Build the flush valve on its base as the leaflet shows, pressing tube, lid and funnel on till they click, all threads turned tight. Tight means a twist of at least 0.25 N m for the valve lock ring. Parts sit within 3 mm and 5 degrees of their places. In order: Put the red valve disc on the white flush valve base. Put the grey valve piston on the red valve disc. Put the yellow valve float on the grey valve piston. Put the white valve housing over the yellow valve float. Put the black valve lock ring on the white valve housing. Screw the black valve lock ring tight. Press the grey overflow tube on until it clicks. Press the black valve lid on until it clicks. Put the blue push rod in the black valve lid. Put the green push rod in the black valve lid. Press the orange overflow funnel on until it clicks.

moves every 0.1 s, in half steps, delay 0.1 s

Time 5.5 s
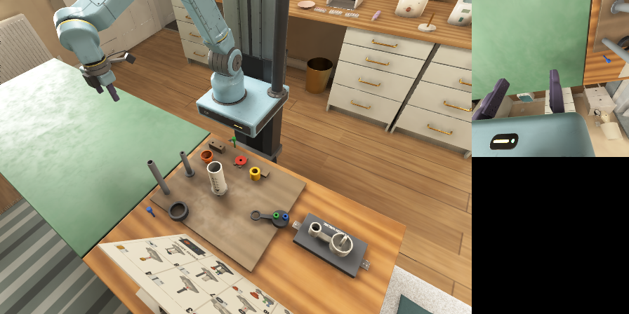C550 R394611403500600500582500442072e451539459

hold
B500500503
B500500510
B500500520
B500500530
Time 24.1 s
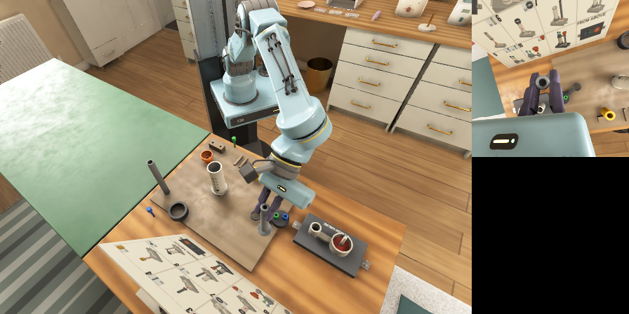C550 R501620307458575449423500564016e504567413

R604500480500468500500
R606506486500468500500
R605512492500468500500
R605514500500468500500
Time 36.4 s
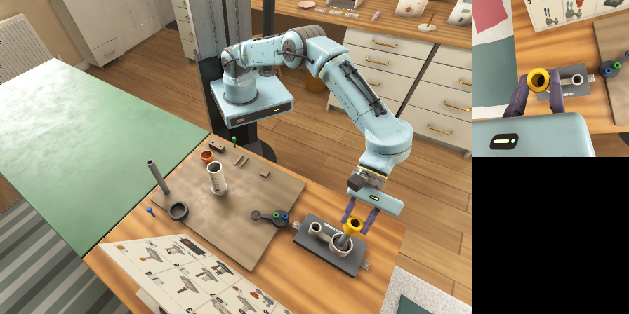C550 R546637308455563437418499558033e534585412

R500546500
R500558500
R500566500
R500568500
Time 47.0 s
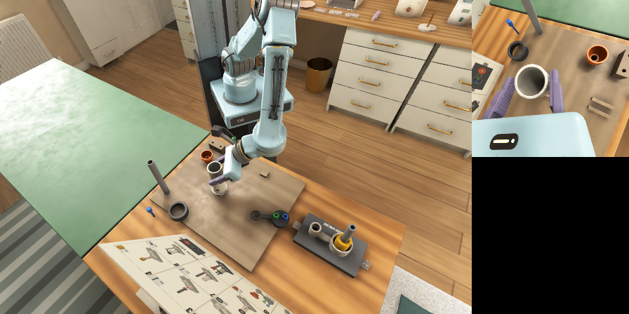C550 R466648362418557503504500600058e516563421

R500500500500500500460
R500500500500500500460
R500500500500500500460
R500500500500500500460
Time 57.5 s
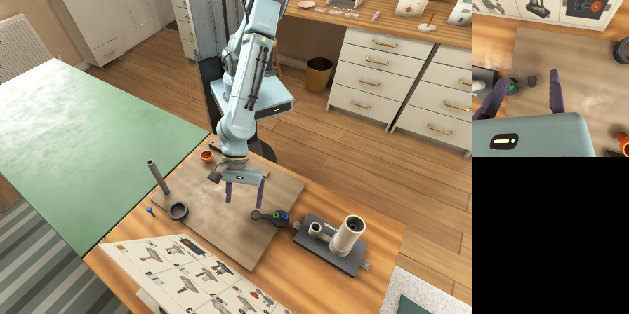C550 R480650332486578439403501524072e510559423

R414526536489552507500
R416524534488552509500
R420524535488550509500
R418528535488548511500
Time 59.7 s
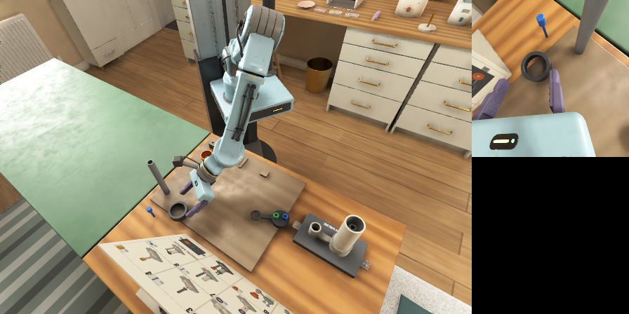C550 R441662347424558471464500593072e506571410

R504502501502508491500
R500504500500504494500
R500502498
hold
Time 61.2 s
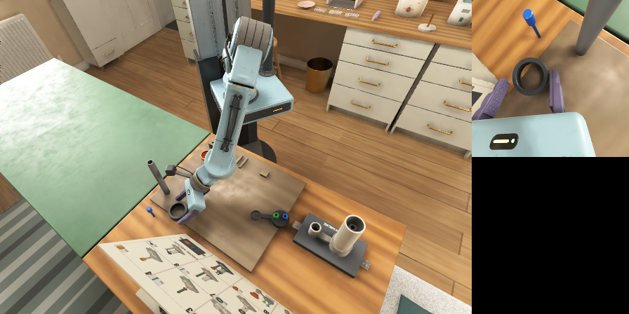C550 R436668346425564481475500597072e498576405

R498502499
hold
R500500500500500500460
R500500500500500500460
R500500500500500500460
hold
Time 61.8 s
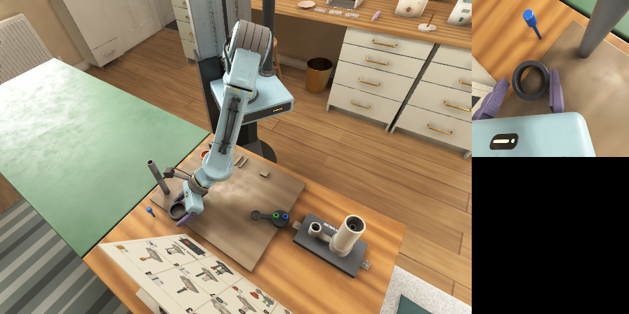C550 R434670345425564481475500597072e498577404

hold
R500500500500500500460
R500500500500500500490
R500500500500500500490
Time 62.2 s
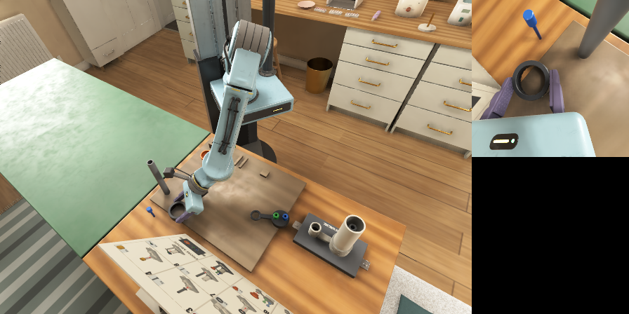C550 R434670345425564481475500597059e498577404

R500500500500500500490
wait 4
R500488500
R504476499
R519466493500494500500
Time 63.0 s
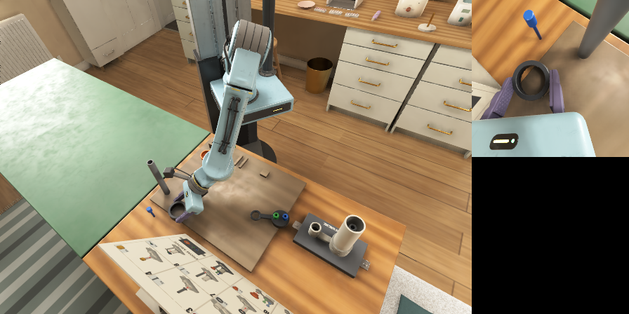C550 R434669345425564481475500597059e498576405

R537464483501484498500
R549464475503468495500
R555466472503454495500
R555472474503448495500
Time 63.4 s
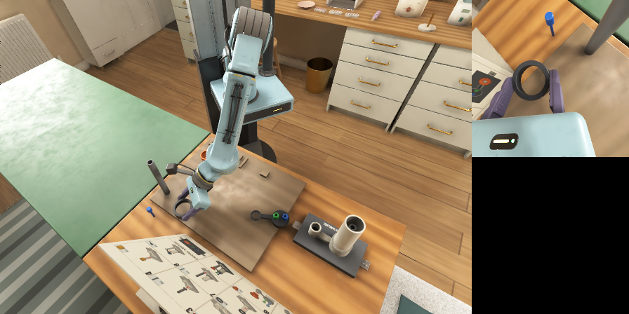C550 R441661341430565472463500593059e499570410

R551476475502446493500
R549476475504446493500
R554474476505446495500
R558474475505446495500
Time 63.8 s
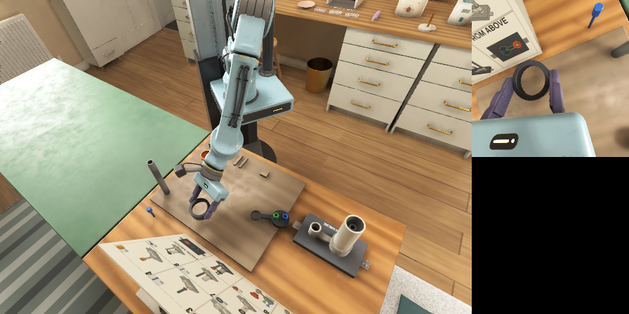C550 R453655336449569449429500570059e501563416

R562474474507446494500
R564472474505448497500
R569470472505446497500
R571468472506446499500
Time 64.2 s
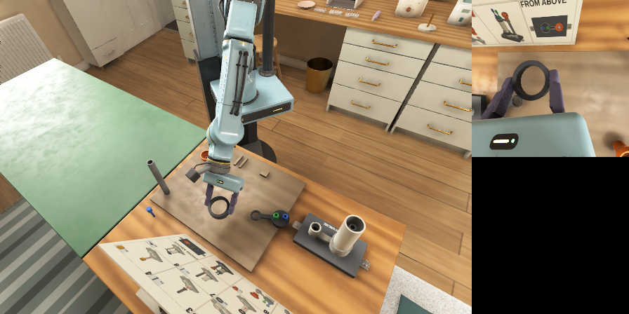C550 R467650330475573436407500536059e495557421

R577466468506446499500
R582466467504446499500
R584466466502446500500
R592464465500446498500
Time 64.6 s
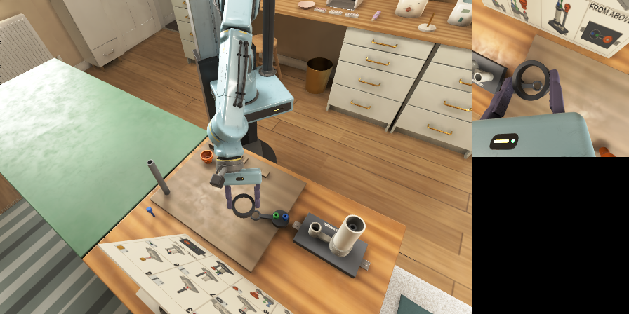C550 R481644325499576435400499501059e493556423

R596462464498448499500
R598462463495450497500
R598464463493452496500
R599466461493456496500
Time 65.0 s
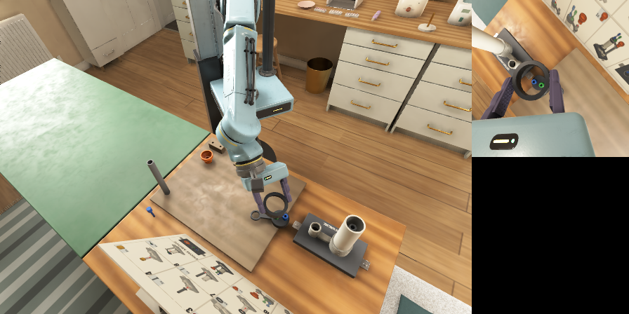C550 R505635316528575440410500457059e493559420

R600466463492458494500
R602468462489460490500
R597474461489464488500
R598484463491470490500
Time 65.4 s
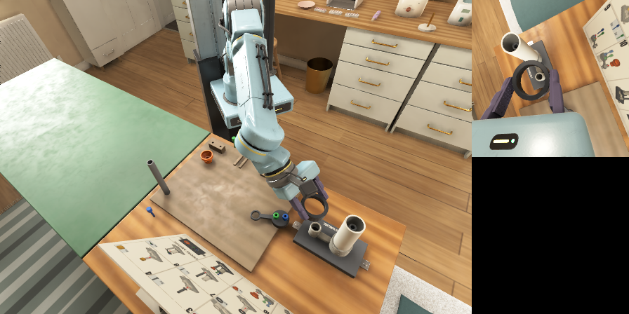C550 R527628308550570449428500430059e495566412

R590494465494478491500
R566510475494486493500
R535524485
R515520492
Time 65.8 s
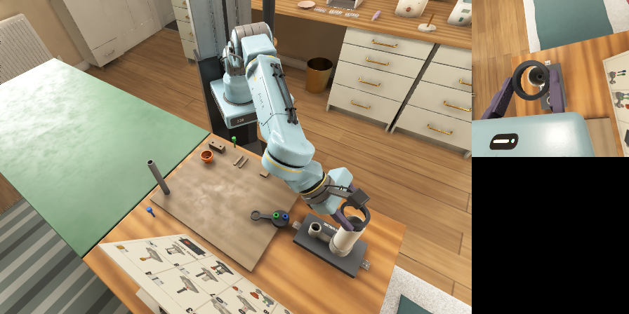C550 R545627301563564456442500419059e500579404

R506516499
hold
hold
hold
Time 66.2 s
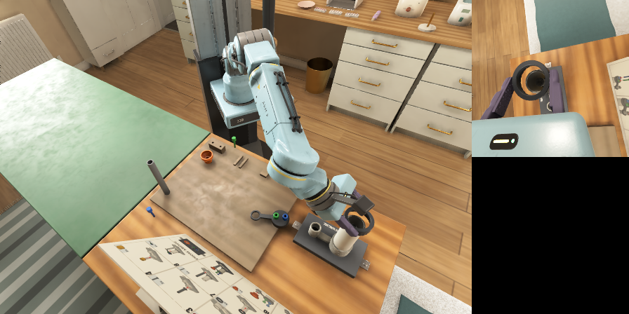C550 R547630300563563455442500418059e501581402

hold
hold
R498510500
R499520502500500502500e491504496
R498526500e490508494
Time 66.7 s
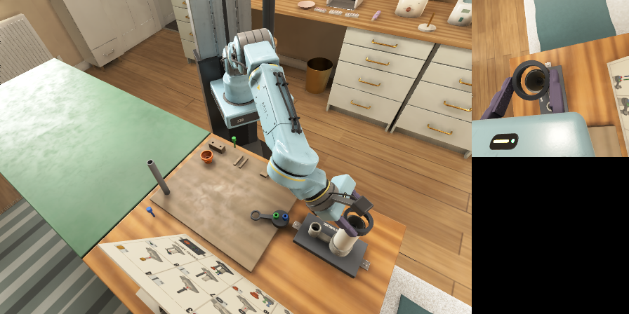C550 R547631301563564455442500419059e501581402

R498526500e497508495
R500526500
R500524500
R500516500
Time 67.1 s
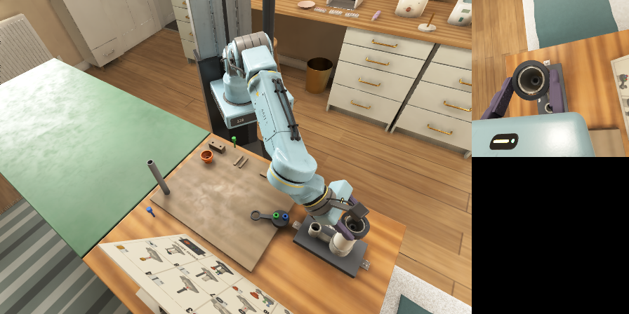C550 R547637301562564455442500418059e499583401

hold
hold
hold
R500512500
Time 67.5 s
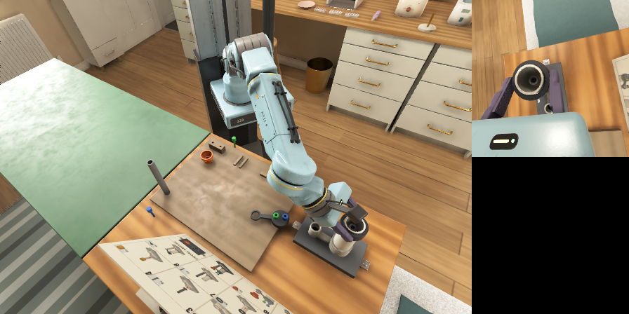C550 R547638301562564455442500419059e499583401

R500524500
R500544498
R500558500
R500566500
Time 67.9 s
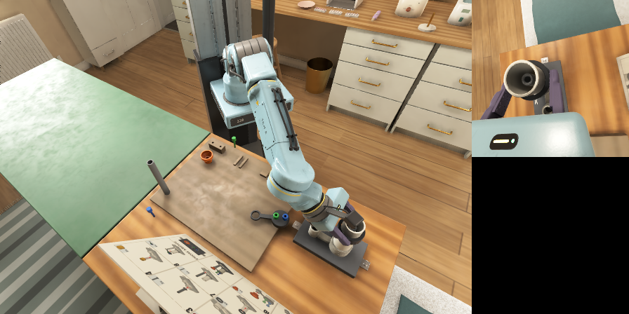C550 R547645301562564455442500418059e499585400

R500566500
R498558500
R500548500
R500530500
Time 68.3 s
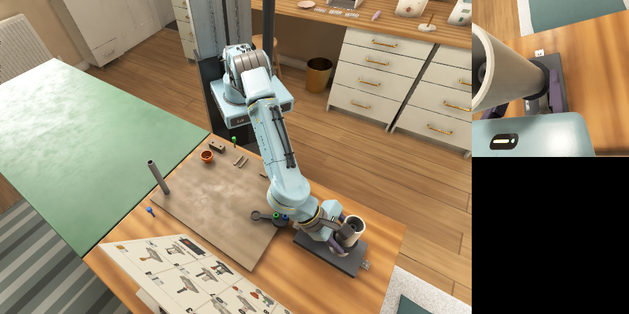C550 R547659301562564455442500419059e498591396

R500516500
R498508499
R498504499
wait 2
R498504500500508500500
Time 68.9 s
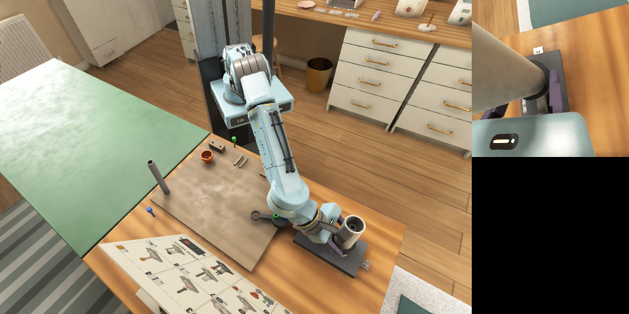C550 R548662301563564456442500418059e498594395

R497504503500520500500
R493504506500538500500
R492504508500552500500
R492504508500550500500
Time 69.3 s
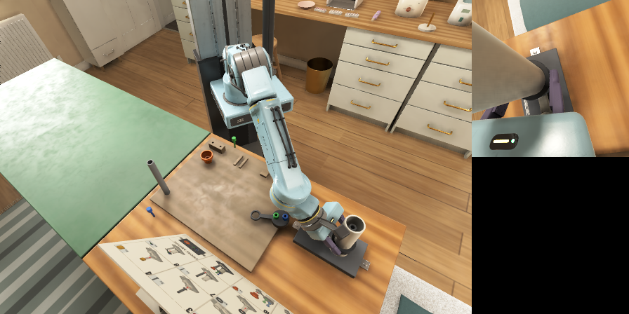C550 R547662301555563446430500428059e499589398

R494506508502542500500
R494506508502538501500
R494506510502542501500e485498500
R493506514502554500500e522492505
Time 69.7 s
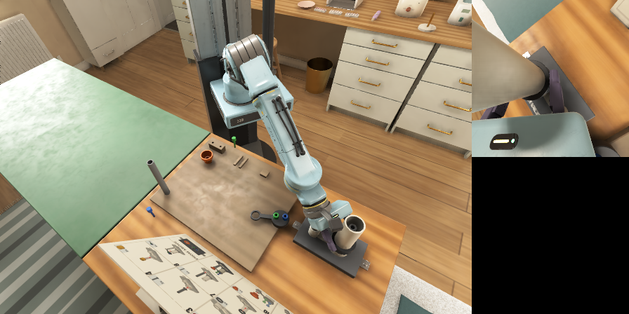C550 R545662303534564431410500456059e496585400

R496506516502562500500e554492511
R496506517502564500500e569498512
R498506517502566500500e572510509
R500506516502566500500e571522505
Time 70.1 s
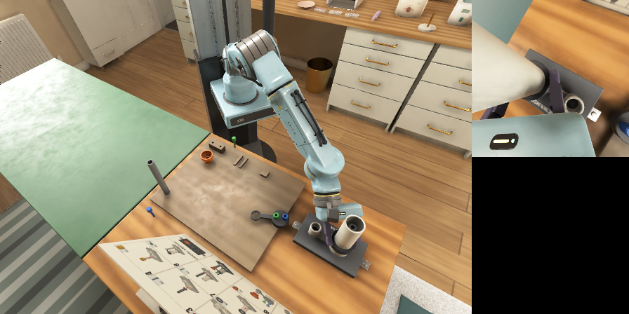C550 R543662306501564423400500499059e505583402

R502506516502566500500e569534503
R502506516500566498500e568546499
R504506516500566498500e567558498
R506506515501564498500e566572494
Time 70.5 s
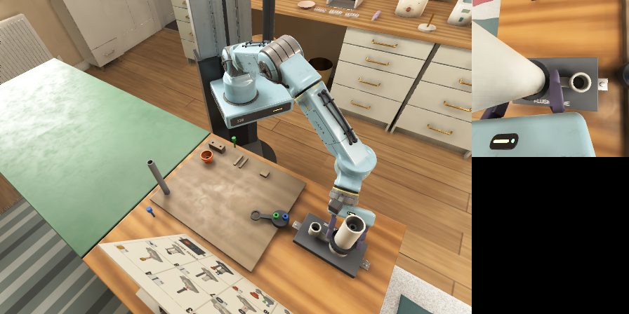C550 R544662310464563432412500547059e520590403

R505506513501554498500e556574492
R504506509500538500500
R501506506500524500500
R501506504
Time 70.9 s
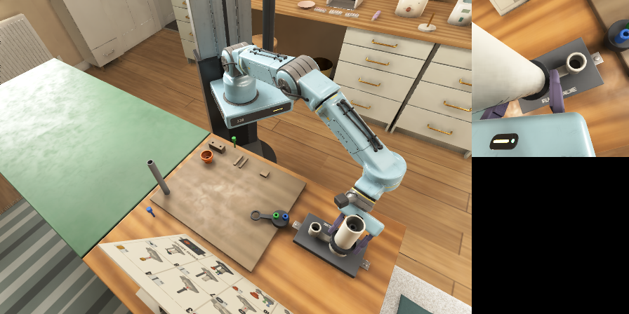C550 R545662312440564451436500577059e532604402

hold
hold
R499506502501502498513
hold
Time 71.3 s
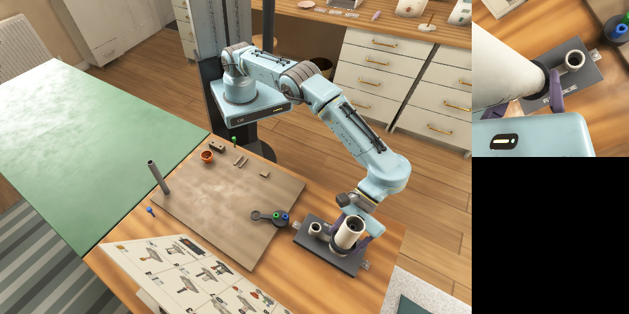C550 R546662313438563454440500580059e533607402

R500502500500500500500
hold
R498498499498496500500
R494496500498486500500
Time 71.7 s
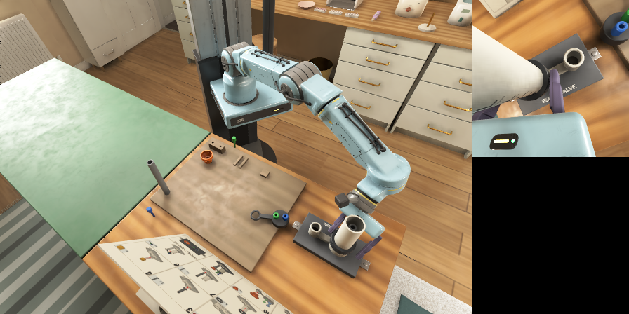C550 R545663313438564454440500580072e533607402

R491494498498474500500
R490496492498456500500
R490500484499440502500
R491500480499428502500e422434501
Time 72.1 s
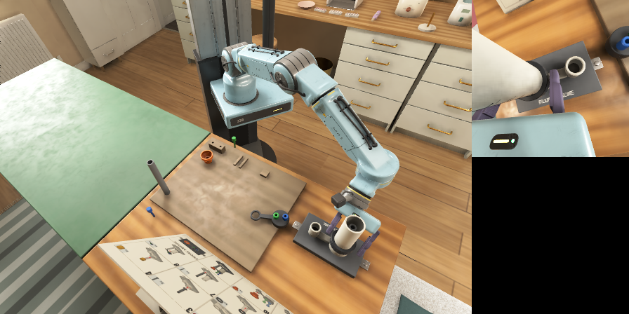C550 R544662312448563442425500566072e527596403

R494500477498420500500
R496498474500418498500
R500498477500416498500
R504500476500416500500e407498484
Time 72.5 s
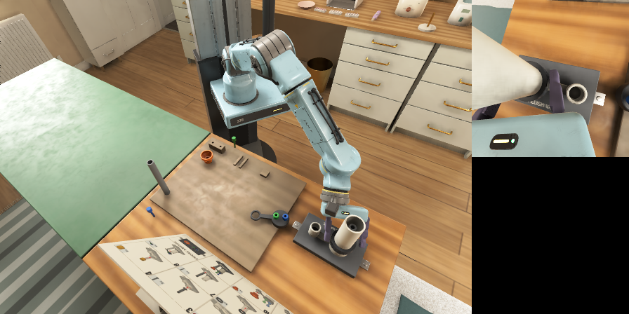C550 R542662307488562423401499514072e510584403

R507502478500422500500e410516479
R505500480500434498500e435522481
R506498484500444498500e474518488
R511500485500446500500e501522487
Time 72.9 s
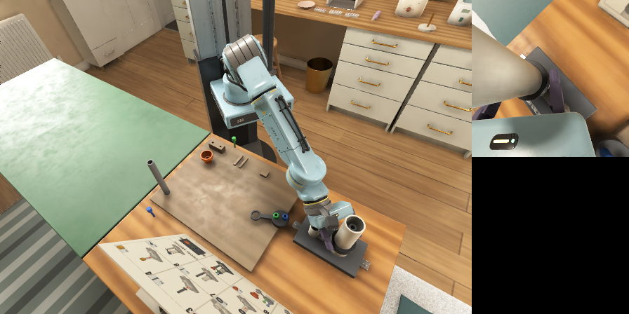C550 R544662303532562429409500459072e494585399

R516498482498442499500
R513500486500442500500
R512500489500444500500
R515500494500446500500
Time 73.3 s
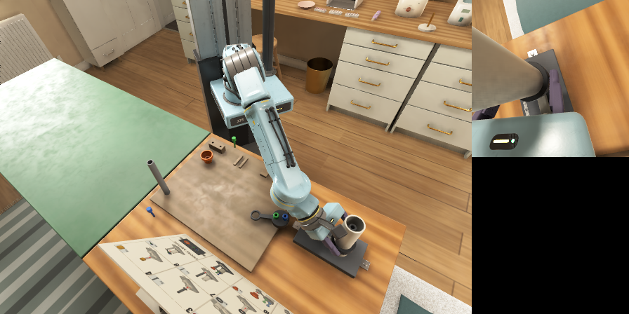C550 R546662300559562448434500425072e494592396

R514500497500450500500
R512500499500460500500
R509502504500470500479
R505502505500482500500
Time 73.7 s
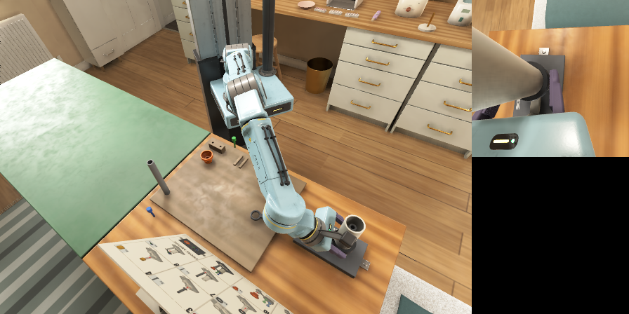C550 R549662300573563473465500406072e494607390

hold
R502498500
hold
hold
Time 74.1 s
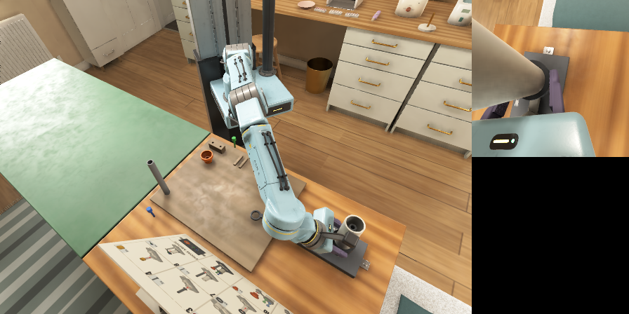C550 R550662300575563479473500404059e495612389

hold
R500500498500508498490
R498500500500518498500
R496500501500532500500
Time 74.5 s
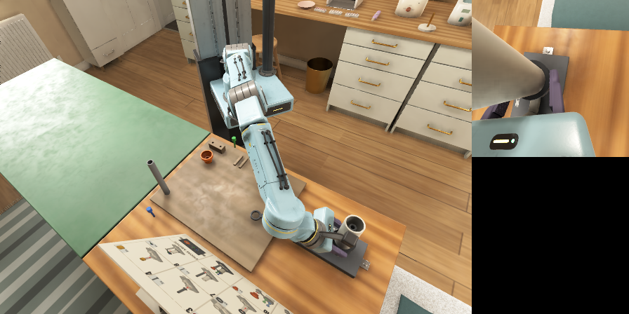C550 R550662300574562476469500405058e495610390

R492500502500544500500
R491500504500550500500
R489500505502556500500
R489500507502560500500
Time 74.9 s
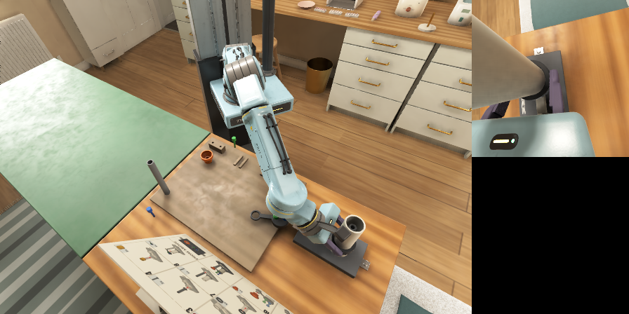C550 R547662301562562452439499420058e494595394

R492502508502556500500
R492502508502550500500
R494502510502548500500e480492503
R493502512502556500500e508492506
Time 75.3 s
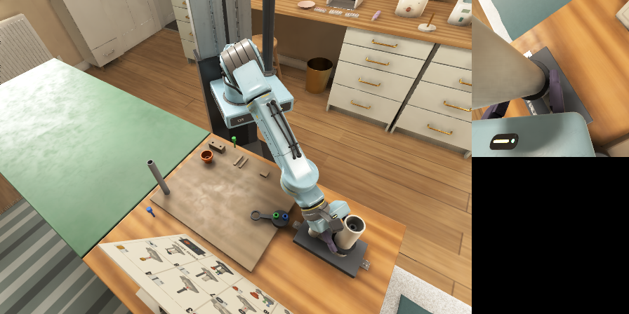C550 R545662303538562432413499451058e493586398

R495502514501564498500e544488512
R496502516501568498500
R498502515500568498500
R500502516500568498500
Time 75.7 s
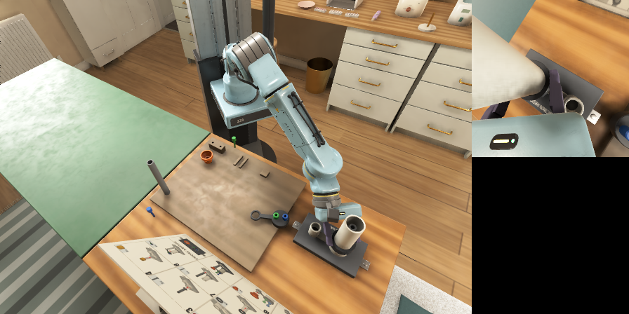C550 R544662306502562422400499497058e500584400

R502502516500568498500
R504502516500568498500e570540499
R506502515500568498500
R507502513500564498500
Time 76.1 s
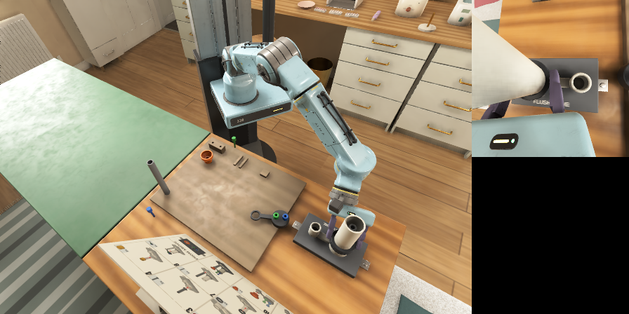C550 R544662310463562431412499547058e517589402

R507502511500558498500
R506504509500546498500
R505504505500532498500
R505504503500518498500
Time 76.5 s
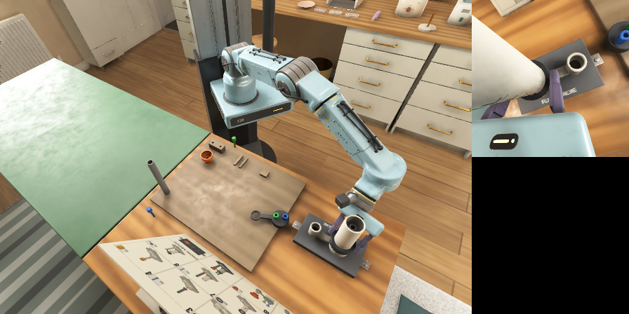C550 R545662312439562450436499577058e531603401

hold
hold
R500504500500500498514
hold
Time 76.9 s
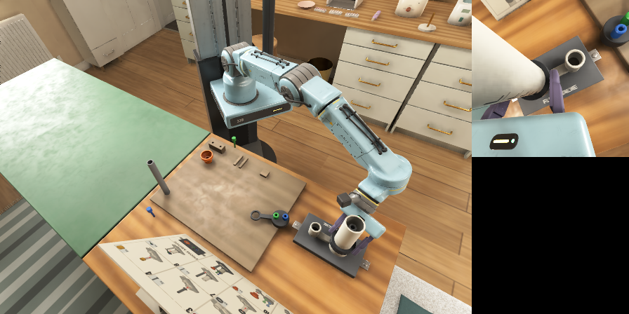C550 R546662313437562454440499580059e533608401

hold
hold
hold
R496498501498492500500
R492498502498482500500
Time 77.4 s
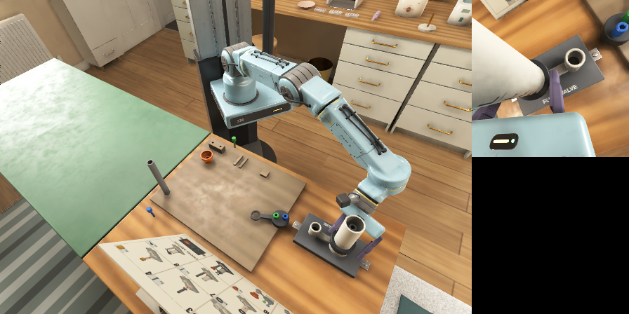C550 R546663313437562454440500580072e533608401

R489498497498466500500
R489498488499450502500e441430502
R487498483498436500500
R490500478498424500500
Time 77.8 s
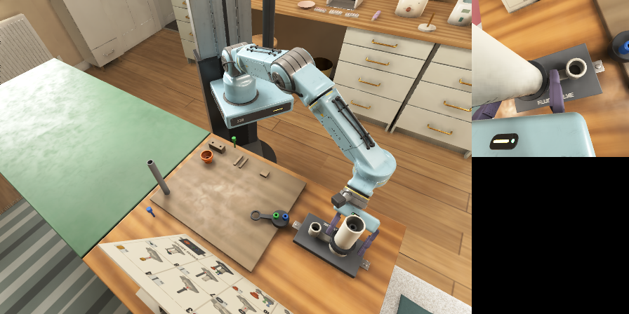C550 R544662312450561439422500563072e525595402

R496500476500418500500
R500500475500416500500e405470491
R502500475500416500500e400488486
R504500476500418500500e402508481
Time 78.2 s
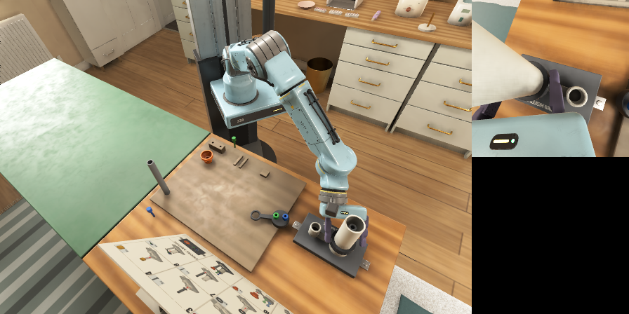C550 R543662307493561421400499508072e506584402

R507500480500426498500e415522480
R506500482500438498500e444524483
R508500483500444500500e480522486
R510500483500446500500
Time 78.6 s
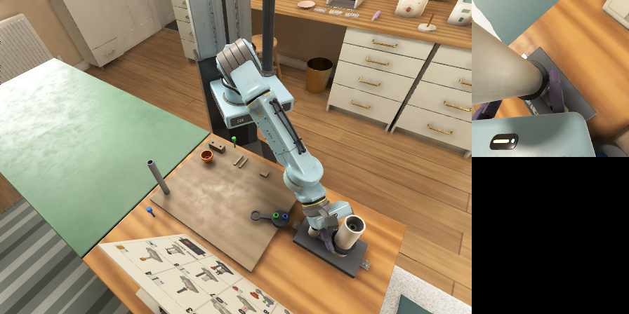C550 R544662303536561429411500455072e490587398

R513500484500444498500
R514500488500444498500
R515500492500446500500
R515500494500448500500
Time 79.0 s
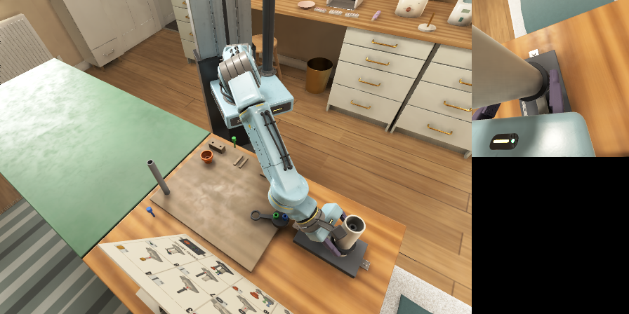C550 R547662300562561450437500422072e491594395

R516500498500452500500
R511502501500464500500
R507500504500476500479
R505500503500488500500
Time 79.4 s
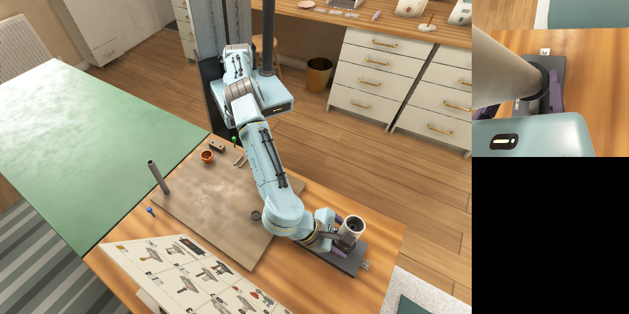C550 R550662300575561474467500406072e493609390

hold
hold
hold
hold
